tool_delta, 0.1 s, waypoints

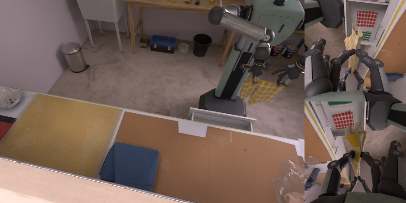R 652 875 836, 22 97 -1, 22 -4 97, 0, tips 0 -7 146, 23 89 140, 0 9 148, -23 78 145. L 790 859 804, -21 97 8, -21 3 -98, 0, tips 0 9 146, 23 -77 145, 0 -6 148, -23 -78 145. Base. Camera 1979, 0 79 61, 100 -1 0

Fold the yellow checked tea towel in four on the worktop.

R500500503499500500501t500526484i500500499m500461474 L501500503500502500500t500473484i500500500m500540472r500500500 B500500500
